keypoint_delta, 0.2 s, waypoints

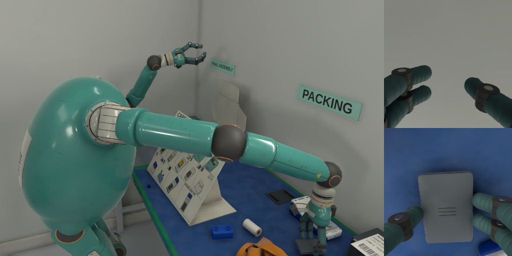R 382 627 720, 0 100 1, -2 -1 100, 49, tips 0 -34 145, 12 32 147, -12 32 146. L 51 164 1490, 94 -24 23, -33 -69 64, 33, tips 0 26 146, 12 -24 147, -12 -25 147. Base. Camera 659, 1 35 94, 100 -4 0

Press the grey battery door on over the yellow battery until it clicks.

R497468498500500515501500486t500505499i500496500m500496499 L500499501501510502498494498t500500500i500500500m500500500 B500500500
